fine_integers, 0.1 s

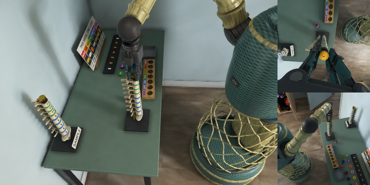R 675 -102 395, 0 0 -100, -82 57 0, 25. Base. Camera 800 554 1063, -13 -63 -77, -96 28 -7
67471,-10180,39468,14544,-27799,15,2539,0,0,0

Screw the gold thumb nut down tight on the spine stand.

67406,-10263,39150,14548,-27719,97,1657,3,3,-1
